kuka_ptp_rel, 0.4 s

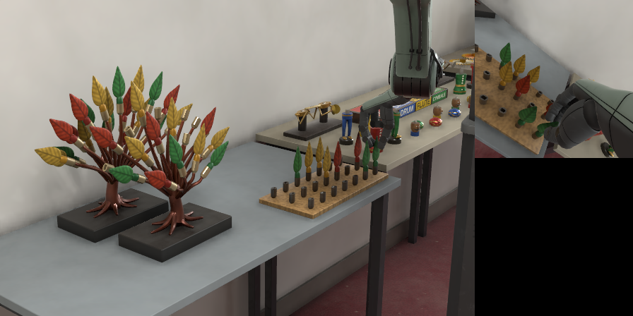R joints 80 29 58 35 -75 -73, 308 -567 108, 0 0 -100, 98 -21 0, 11, tips 19 41 149, 31 70 150, 8 72 150, -14 49 80. Torso joints 751. Camera -335 1429 780, 45 -83 -33, -88 -47 -1

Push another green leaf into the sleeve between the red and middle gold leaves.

PTP_REL {A1 -0.01, A2 0.24, A3 -1.57, A4 0.21, A5 1.08, A6 -0.78}
GRIP(0.5)
SET_thumb({thumb_x 0.2, thumb_y 8.2, thumb_z -1.0})
SET_index({index_x 0.1, index_y -5.6, index_z 0.2})
SET_middle({middle_x 0.0, middle_y -7.6, middle_z -0.9})
